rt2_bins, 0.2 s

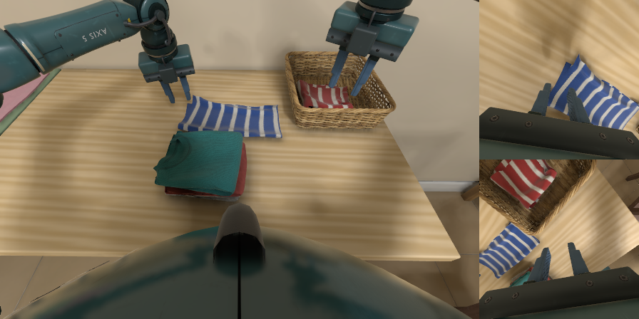R 480 -201 178, 3 1 -100, -57 -82 -2, 33. L 594 155 67, 12 -6 -99, 21 -98 8, 31. Base. Head 0 52. Camera 105 0 425, 62 0 -79, 0 -100 0

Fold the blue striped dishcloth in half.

0 120 122 129 128 131 145 175 125 128 124 130 127 106 184 128 128 128 128 128
